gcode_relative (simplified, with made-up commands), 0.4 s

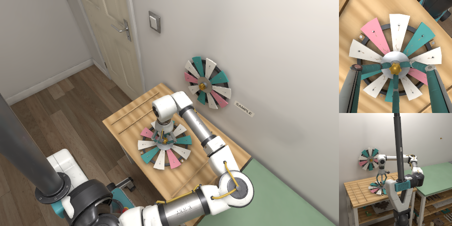R 479 -28 46, 0 0 -100, -14 99 0, 29, tips 0 -21 198, 18 9 199, -18 11 199. Camera 223 -313 867, 40 39 -83, 71 -71 1

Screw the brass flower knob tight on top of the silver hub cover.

G91 G1 X0.0 Y0.0 Z0.0 A0.0 B0.0 C0.0 S40.9
M100 (thumb) 0.0 -6.0 0.7
M100 (index) 5.9 3.9 0.3
M100 (middle) -6.3 4.1 0.5
